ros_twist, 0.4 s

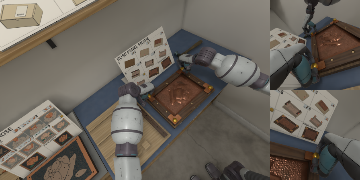R 752 -193 845, 5 1 -100, 98 -17 4, 10, tips 24 36 133, 27 78 135, 9 56 79. L 713 136 848, 2 -4 -100, -31 95 -4, 9, tips 24 -37 132, 26 -78 135, 9 -55 80. Base. Camera 341 328 1607, 52 -16 -84, -52 -84 -16

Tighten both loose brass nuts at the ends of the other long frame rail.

right_twist: {linear: {x: -0.004, y: 0.001, z: -0.001}, angular: {x: 0.00, y: 0.01, z: -1.86}}
right_gripper: {position: 0.000}
right_thumb: {thumb_x: 0.000, thumb_y: 0.000, thumb_z: 0.000}
right_index: {index_x: 0.000, index_y: 0.000, index_z: 0.000}
right_middle: {middle_x: 0.000, middle_y: 0.000, middle_z: 0.000}
left_twist: {linear: {x: -0.005, y: -0.006, z: -0.002}, angular: {x: 0.00, y: 0.00, z: -1.86}}
left_gripper: {position: 0.000}
left_thumb: {thumb_x: 0.000, thumb_y: 0.000, thumb_z: 0.000}
left_index: {index_x: 0.000, index_y: 0.000, index_z: 0.000}
left_middle: {middle_x: 0.000, middle_y: -0.002, middle_z: -0.003}
cmd_vel: {linear: {x: 0.000, y: 0.000}, angular: {z: 0.000}}
